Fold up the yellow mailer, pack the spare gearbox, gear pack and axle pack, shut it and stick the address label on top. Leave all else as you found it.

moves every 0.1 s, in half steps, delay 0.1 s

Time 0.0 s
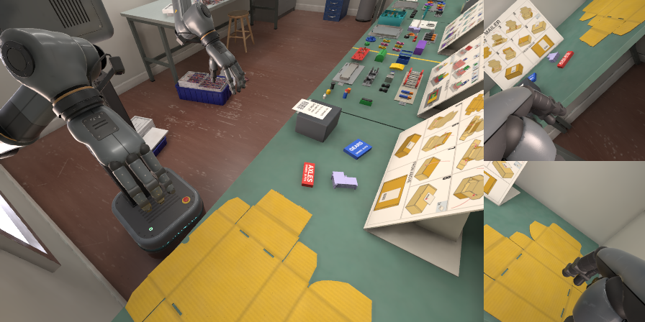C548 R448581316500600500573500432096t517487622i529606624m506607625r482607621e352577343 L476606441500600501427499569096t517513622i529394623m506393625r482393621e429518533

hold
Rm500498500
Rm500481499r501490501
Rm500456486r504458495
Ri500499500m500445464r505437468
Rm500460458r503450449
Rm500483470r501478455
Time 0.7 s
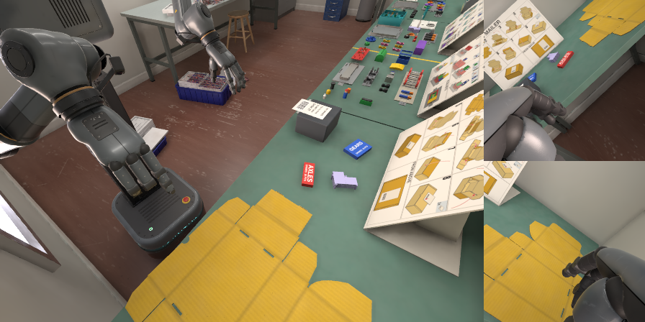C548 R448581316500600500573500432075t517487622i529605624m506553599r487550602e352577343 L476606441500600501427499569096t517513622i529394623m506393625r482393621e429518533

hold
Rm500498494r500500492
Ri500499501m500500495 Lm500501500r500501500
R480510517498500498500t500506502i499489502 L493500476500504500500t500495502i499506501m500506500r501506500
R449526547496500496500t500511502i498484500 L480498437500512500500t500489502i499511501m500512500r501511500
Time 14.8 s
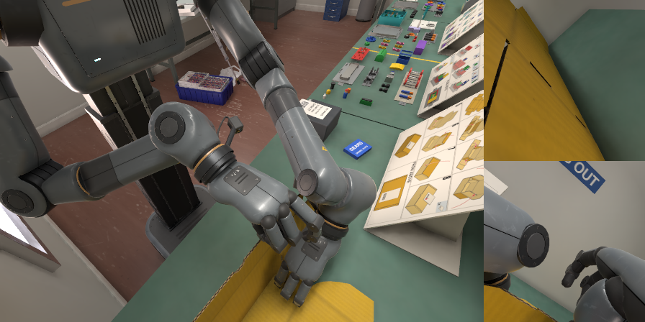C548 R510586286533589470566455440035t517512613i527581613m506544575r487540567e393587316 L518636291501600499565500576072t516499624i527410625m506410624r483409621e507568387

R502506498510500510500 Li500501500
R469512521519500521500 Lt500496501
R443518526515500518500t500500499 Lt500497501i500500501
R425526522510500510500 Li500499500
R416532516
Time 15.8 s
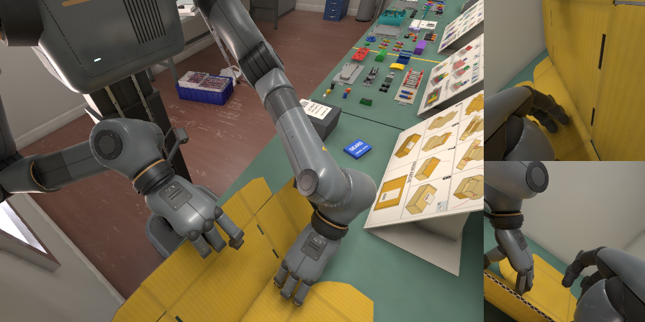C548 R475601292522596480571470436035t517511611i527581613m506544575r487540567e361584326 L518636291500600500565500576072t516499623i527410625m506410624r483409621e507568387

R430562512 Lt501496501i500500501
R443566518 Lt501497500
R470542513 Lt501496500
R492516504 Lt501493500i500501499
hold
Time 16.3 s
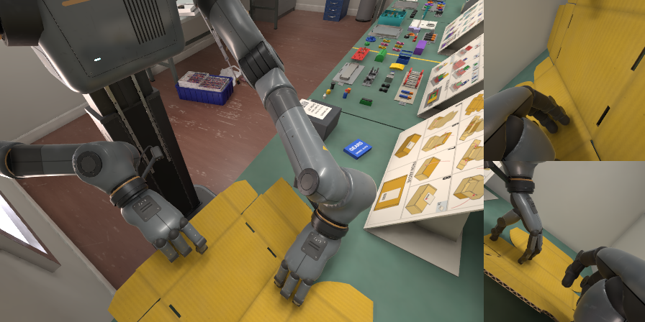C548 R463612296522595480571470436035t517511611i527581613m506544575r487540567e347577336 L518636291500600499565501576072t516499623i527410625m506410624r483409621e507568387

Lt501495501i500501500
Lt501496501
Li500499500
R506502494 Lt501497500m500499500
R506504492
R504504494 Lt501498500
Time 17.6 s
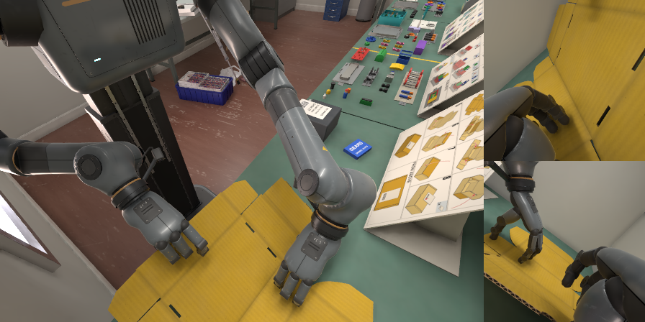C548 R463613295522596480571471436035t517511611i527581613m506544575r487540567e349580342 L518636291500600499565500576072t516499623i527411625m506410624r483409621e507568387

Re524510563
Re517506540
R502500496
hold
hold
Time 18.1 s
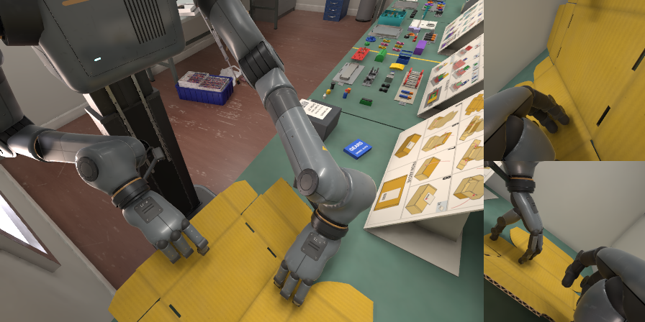C548 R463613295521596480571471436035t517511611i527581613m506544575r487540567e354582354 L518636291500600499565500576072t516499623i527411625m506410624r483409621e507568387

hold
L506480502
L504442500
L488420498500494502500t501500500i500499500
L462426505500488502500
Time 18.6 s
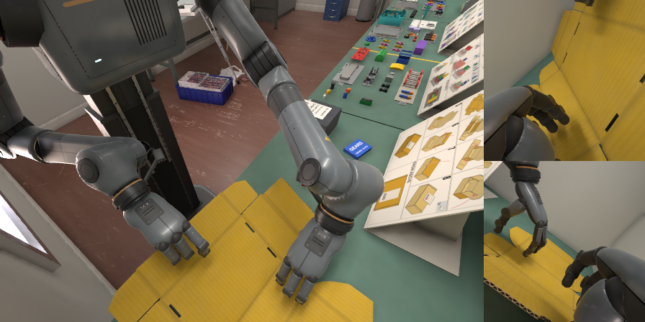C548 R464613295521596480571471436035t517511611i527581613m506544575r487540567e354582354 L518628290500600500564500576071t517497623i528410625m506409625r483409621e508568389

L438454510502484500500i500499500
L424480512502484502500
L427502520502488502500
L437516528502492502500t499500500
L451526533
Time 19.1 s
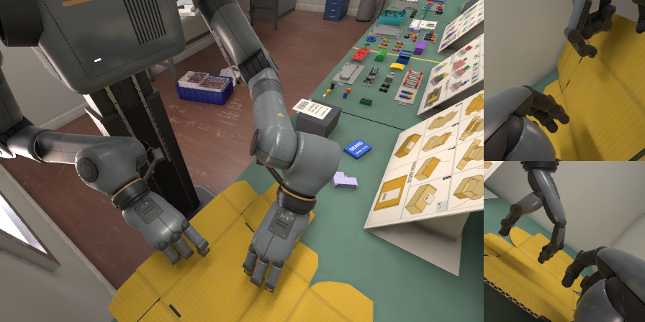C548 R463613295521596480571471436035t517511611i527581613m506544575r487540567e354582354 L499620295498600501554500584072t517498623i528409625m506409625r483409621e504577401

R498506504 L461530533
R490532510 L473530525
R482560517 L480530517500500500500
R482570517 L486532514t501500500
R486568514t500501501 L488534514
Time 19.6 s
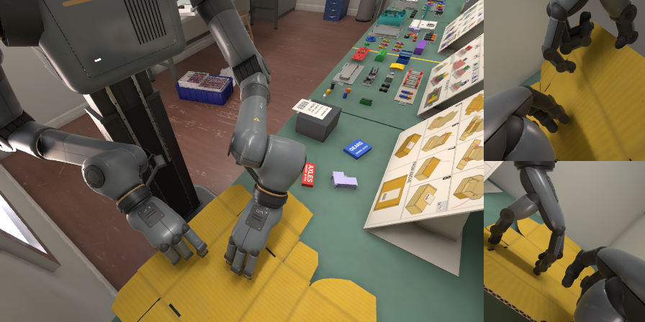C548 R461622297521596480571471436035t517511611i527581613m506544575r487540567e352580358 L492628301498600501553500585072t515498623i528409625m506409625r483409621e500581407

R492550508 L490534510t502500500
R496532504 L494534506
R500516498 L496530504
R504506496 L498528504t503500501
R504498496t500502499 L498528504
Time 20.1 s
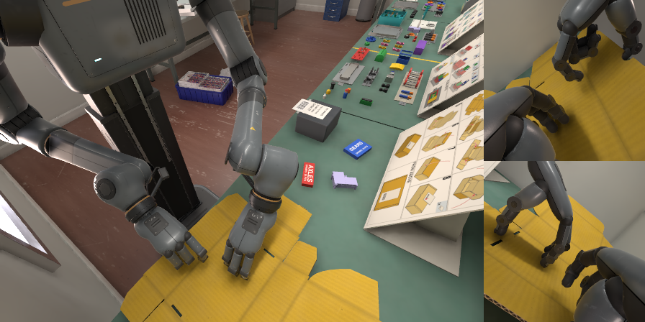C548 R459632299521596480571471436036t517510613i527581613m506544575r487540567e353579363 L490634302498600500553501585072t516498623i528409625m506409624r483409621e498582409

R506490496t500503499 L498526504
R514474488502500502500 L500522506
R523462479504500504500t500503498 Lm500498501
R531464471506500506500 Lt503498500
R539470465508500506500t500503498 Lm500498501
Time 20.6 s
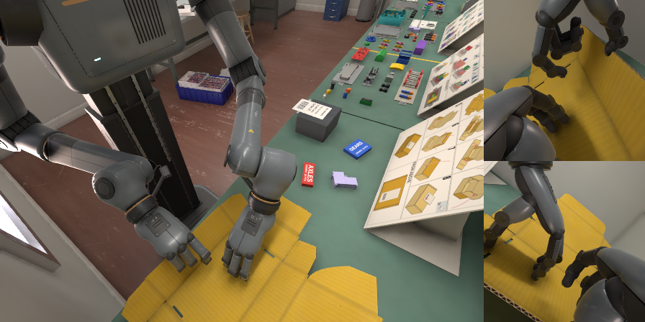C548 R462627296520596481571472435036t517511612i527581613m506544575r487540567e355581359 L490636302499600500553500585073t516499624i528409625m506410624r483409621e498582409

R543478463508500508500t500503498 Lt503498500
R537488467506500508500 L500520506m500498501
R506500494506500508500t500503499 Lm500498501
R471512525506500508500 Lt503498501
R457528539508500506500 Lm500497502
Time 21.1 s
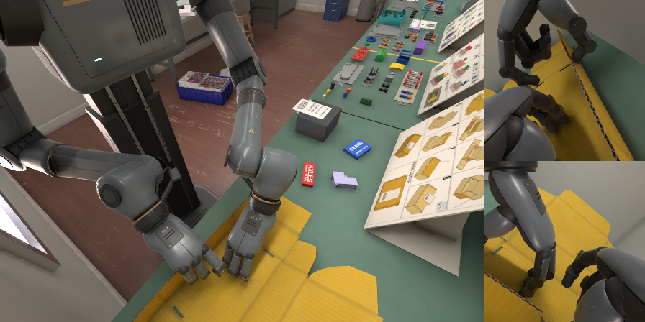C548 R468624291514598487573481434034t517512611i527581613m506544575r487540567e362586347 L490636302499600500554501584073t516499623i528409625m506409624r483409621e498582409

R457536535506500506500
R461512523 Lt504498500
R464480515500500500500t500500501
R468460505498500498500t500498501e462476507
R474458495496500496500
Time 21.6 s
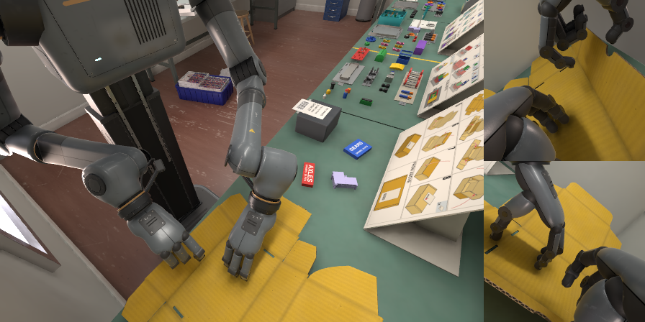C548 R456624299512599489573483434033t517513611i527581613m506544575r487540567e350579355 L490635302499600499554501584073t517498623i528409625m506409625r483409621e498582409

R486474494 Lm500497501
R496492496 Lt503498501
hold
Lt502498501
Lm500496501
hold
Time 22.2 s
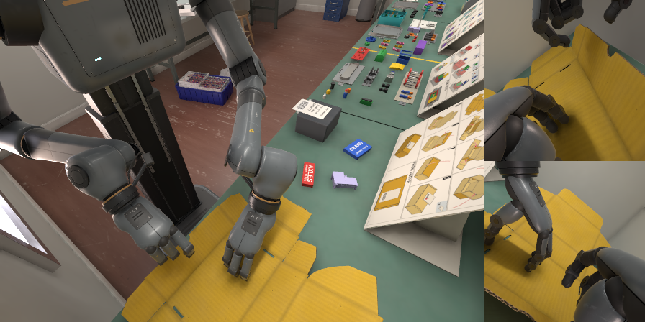C548 R454620298513598488573482434034t517512612i527581613m506544575r487540567e348577355 L490635302499600500554501584072t518498624i528409625m506409625r483409621e498582409

hold
Lt501498500
R500500500
hold
R500502498
hold
Rt500499501i500501502
Rt500495506i500507507m500501511r500499505 Lm500496501
Rt500487510i501516510m500510531r500501524 Lt501499500
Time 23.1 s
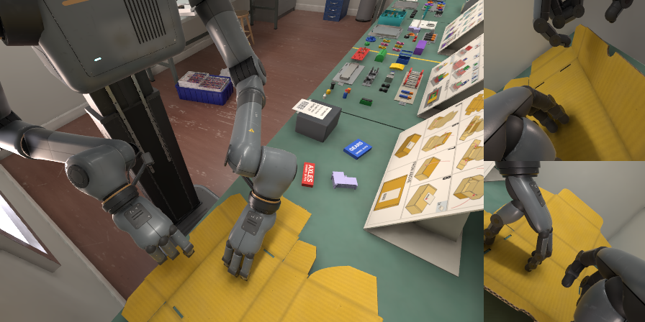C548 R453620298513598488573482434036t517511612i527582615m506544576r487540567e348577355 L490635302499600500553501585072t517498624i528409625m506409625r483409621e498582409

Rt500482509i502520507m500538545r499528549
Rt500482504i501516503m500559535r496555547 Lt500499500
Rm500551516r495562525
Rm500524501r497534506
Rt500498499m500509499r499516498
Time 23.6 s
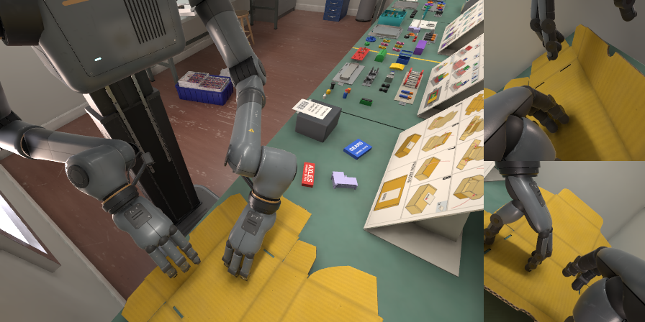C548 R453620298513598488573482434096t517489622i529606623m506602625r483596623e348577355 L490635303499600500553501585072t517498624i528409625m506409625r483409621e498583409

Rt500499500r499508498
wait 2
Rr500501500
hold
Rt500502500i499494501m500497500r500497500 Lt500499500
R502506496t500507502i499488501m500492500r501491500 Lm500495500
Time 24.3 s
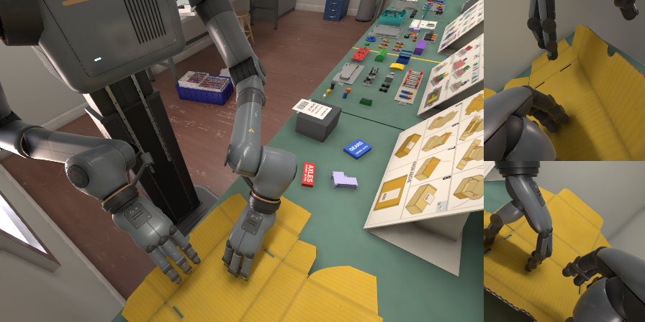C548 R453620298513598488573482434096t517487622i529606623m506607624r482607621e348577355 L490635303499600500553501585072t517498623i528409625m506409625r483409621e498583409

R500514496t500512502i499485501m500487500r501487500
R500516496t500516501i499488500m500488500r501488500
R500518498500498500500i499488500m500488500r501487500 Lm500496501
R500518498t500510499i499490500m500488500r501488500
R500518496t500505500i500495500m500489500r501494500
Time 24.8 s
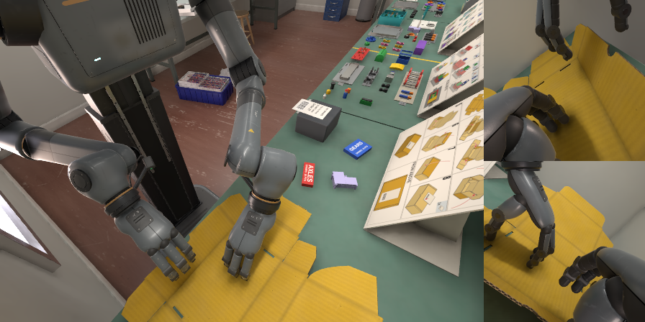C548 R453623298514598488573482434068t517504624i527586625m506591624r484590621e348577355 L490636303499600500553500585072t517498623i528409625m506408624r483409621e498583409

R506520488502498502500t500506500i500497500m500495500r500495500 Lt500499501
R517518480t500502500m500501500r500496500
R527504473508500508500t500510500i500494500m500499500
R537490467516500516500t500503500i500499500m500498500
R537496467519498521500t500506500i500497500m500497500r500495500 Lm500496502
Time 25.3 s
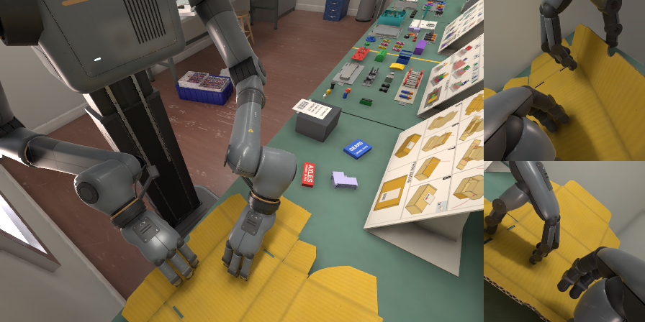C548 R457627294509599492574488434050t517514624i526578625m506582624r484580621e354582346 L490635303499600500553500585072t517498624i528409625m506408624r483409621e498582409

R531514471519500523500t500499500i500502500m500499500r500500501
R521532481514500516500i500502500r500501500
R512542490508500510500
R504548496t500502500
R502544496 L500518504
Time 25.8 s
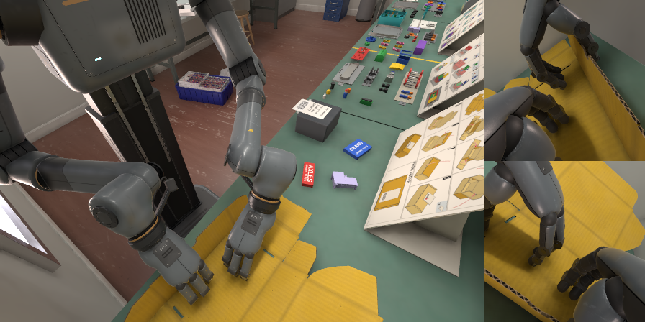C548 R462632290495600505575507434052t516512624i527579625m506580624r484580621e363586336 L490635303499600500553501585072t517498624i528409625m506409625r483409621e498583409

R502530496 L502482508t500500499
R498526500t501503500 L506440510m500496500
Ri500504501m500502501 L510410508500498500500m500501499
Ri500505501m500503501 L509408520500494500500t500501500m500503499
Rt500503500 L505432548498484502500m500503499
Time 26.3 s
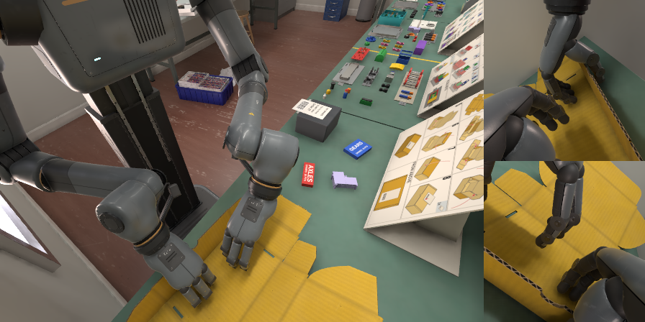C548 R463635289497600503575504434048t517513623i526576624m506578624r484580621e363586337 L490621306499600500552501585074t517497623i528409625m506405625r483409621e501582413

Ri501506501 L502458574496474502500
Ri501507501m500504501 L498484588494470502500m500501500
L497498592494466502500m500501500
Ri501508501 L495504594494466502500e431508614
Rm500505502 L496504588494468502500e425498606
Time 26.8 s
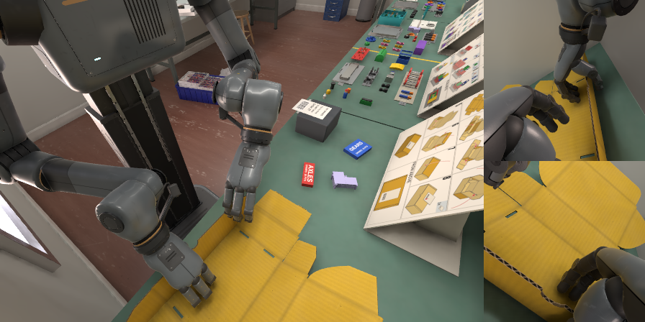C548 R463635289497600503575504434047t517514623i526577624m506579624r484580621e363586337 L490613326498600494531506595073t517498623i528409625m506408625r483409621e493585436

Ri501509501 L498502554498480500500
Ri501509501
R500526498t500501501i501509501
Rt500500501
Ri501510501m500505502
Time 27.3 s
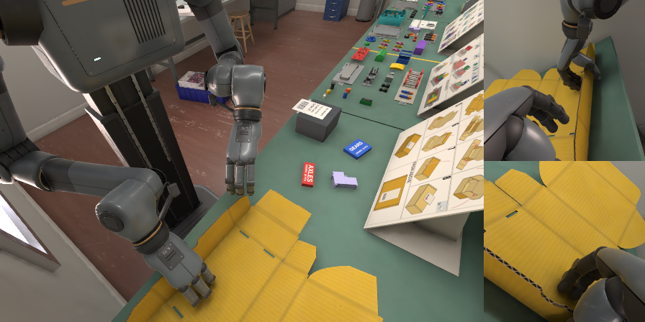C548 R463635289497600503575504434048t517514624i526578624m506579624r484580621e363586337 L489612338499600491516509598073t517498623i528409625m506409625r483409621e483585451

Ri501511501
L504504494
Ri501511501m500505502 L506506492
Rt501501499i501512500 L506506492500498502500
hold
